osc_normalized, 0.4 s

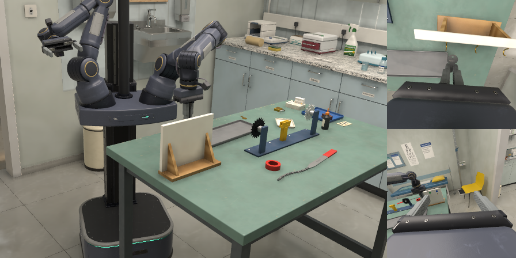R 252 -283 361, 96 27 -7, 26 -96 -12, 110. L 560 134 159, 4 1 -100, 37 -93 1, 7. Base. Camera 2004 -383 712, -87 33 -36, 33 94 6

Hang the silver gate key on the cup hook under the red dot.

[0.002, 0.000, -0.001, 0.000, 0.000, 0.000, -1.00, 0.016, 0.095, -0.082, 0.000, 0.000, 0.000, 1.00, 0.000, 0.000, 0.000]
